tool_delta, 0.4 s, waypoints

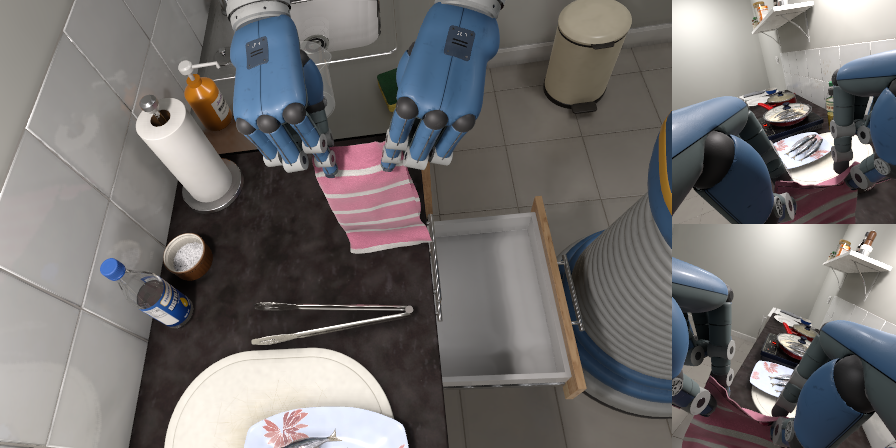R -140 597 433, 20 93 -32, -10 -30 -95, 0, tips 24 50 197, 32 74 197, 11 73 101, -19 69 89. L -34 599 430, -41 89 -22, 9 28 96, 0, tips 23 -52 196, 33 -74 197, 11 -72 101, -19 -69 90. Camera 1774, -18 86 48, 98 20 0

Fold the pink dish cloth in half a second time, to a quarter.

R490427513501502497500t504510497i502490496m500500499r500501499 L498573518499499497500t506475492i504524488m500500500r500500499
